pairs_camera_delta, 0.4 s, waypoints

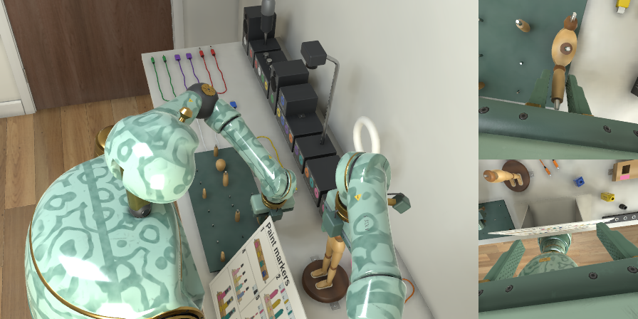R 193 171 1045, -4 69 72, 34 69 -64, 110. L 80 166 1563, -9 52 85, 97 -16 20, 26. Base. Camera 1322, 4 -69 -72

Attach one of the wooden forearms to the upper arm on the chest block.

R: position x=+0 y=+0 z=+0 | L: position x=+2 y=-37 z=-52 rotation rx=-1.2 ry=+0.2 rz=-0.2 | base forward=+0 left=+0 turn_left=+0.0
